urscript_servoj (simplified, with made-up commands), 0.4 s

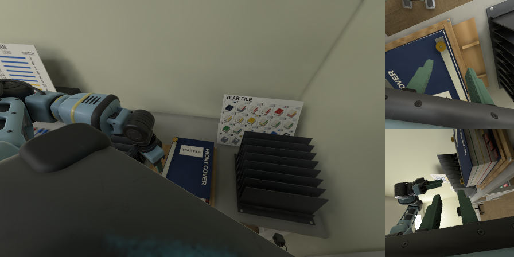R joints -11 24 -26 117 102 -40 -5, 247 -14 146, 29 96 -2, 1 -3 -100, 28. L joints 103 77 -112 141 74 -77 -126, 270 309 205, 1 0 -100, 21 98 0, 57. Torso joints 503. Base. Head 30 45. Camera 103 41 681, 61 35 -71, 50 -87 0
right: servoj([-0.1842, 0.4187, -0.4584, 2.0415, 1.7822, -0.6985, -0.0862])
right: rq_move(189)
left: servoj([1.7953, 1.3366, -1.9478, 2.4599, 1.2974, -1.3468, -2.2050])
left: rq_move(123)
set_torso([0.503])
set_base([0.000, 0.000, 0.0000])
set_head([0.5238, 0.7868])

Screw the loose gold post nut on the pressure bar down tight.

right: servoj([-0.1840, 0.4189, -0.4588, 2.0420, 1.7809, -0.6978, -0.0849])
left: servoj([1.8568, 1.3747, -1.8859, 2.4550, 1.4034, -1.4185, -2.2666])
left: rq_move(116)
set_base([0.000, 0.000, -0.0002])
